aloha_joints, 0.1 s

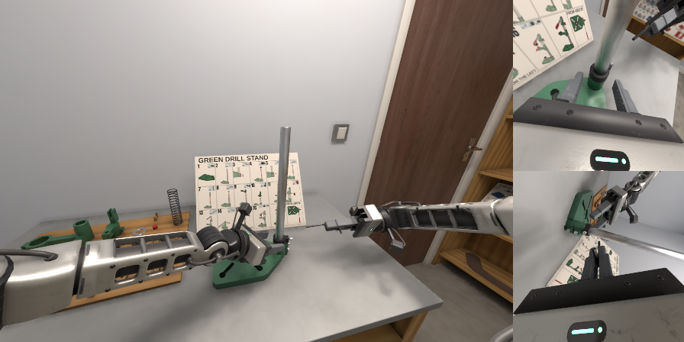R joints -14 97 -23 80 15 76 119, 394 -420 120, 45 88 -16, -34 33 88, 4. L joints 89 -5 -111 73 -88 7 4, 459 -263 76, 19 -86 -47, -98 -22 0, 55. Torso joints 355. Base. Head -27 21. Camera 123 -42 448, 83 -42 -35, -45 -89 0
[1.545, -0.092, -1.942, 1.280, -1.542, 0.128, 0.061, 0.50, -0.247, 1.702, -0.408, 1.393, 0.269, 1.322, 2.081, 0.04, 0.355, 0.000, 0.000, 0.000, -0.469, 0.361]

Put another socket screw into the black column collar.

[1.545, -0.092, -1.942, 1.280, -1.542, 0.128, 0.062, 0.50, -0.199, 1.675, -0.424, 1.387, 0.226, 1.313, 1.834, 0.00, 0.355, 0.000, 0.000, 0.000, -0.469, 0.361]
